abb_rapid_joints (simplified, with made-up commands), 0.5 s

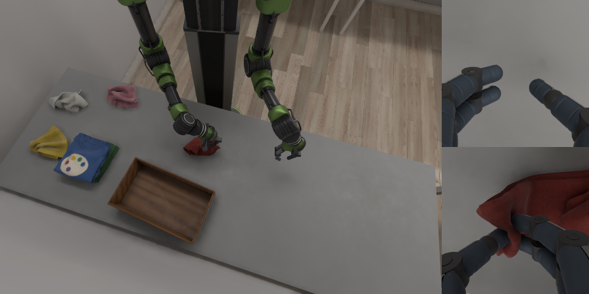R joints -28 -10 100 48 -69 107, 352 40 858, 0 19 -98, 3 -98 -19, 0, tips 0 -11 145, 12 4 146, -12 5 147. L joints 17 -10 115 -33 -83 -108, 421 379 933, 17 -3 -98, 3 100 -3, 26, tips 0 22 146, 12 -21 147, -12 -21 147. Torso joints 738. Base. Camera 723 106 1835, -34 -2 -94, -8 100 1
T_ROB_R: MoveAbsJ [-28.4,-10.4,99.9,48.1,-69.2,106.6], v10, fine, tool0;
T_ROB_R: g_MoveTo 0.0;
T_ROB_R: Set_thumb [0.0,-11.2,144.8];
T_ROB_R: Set_index [11.5,3.8,146.3];
T_ROB_R: Set_middle [-11.5,4.9,146.5];
T_ROB_L: MoveAbsJ [17.5,-9.9,114.8,-33.2,-83.1,-107.9], v10, fine, tool0;
T_ROB_L: g_MoveTo 26.4;
T_ROB_L: Set_thumb [0.0,22.5,145.5];
T_ROB_L: Set_index [11.5,-20.6,146.8];
T_ROB_L: Set_middle [-11.5,-21.4,146.6];
Set_torso [737.8];
Set_base [0.0,0.0,0.0];

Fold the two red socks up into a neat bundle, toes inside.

T_ROB_R: MoveAbsJ [-18.7,-13.8,101.5,59.1,-72.9,97.2], v100, fine, tool0;
T_ROB_R: Set_thumb [0.0,14.6,130.3];
T_ROB_R: Set_index [11.5,-15.4,136.1];
T_ROB_R: Set_middle [-11.5,-15.1,135.9];
T_ROB_L: MoveAbsJ [17.4,-9.8,114.8,-33.2,-83.1,-107.9], v10, fine, tool0;
T_ROB_L: g_MoveTo 26.1;
T_ROB_L: Set_thumb [0.0,23.0,145.8];
T_ROB_L: Set_index [11.5,-20.9,146.9];
T_ROB_L: Set_middle [-11.5,-21.0,146.5];
Set_base [0.1,0.0,0.0];
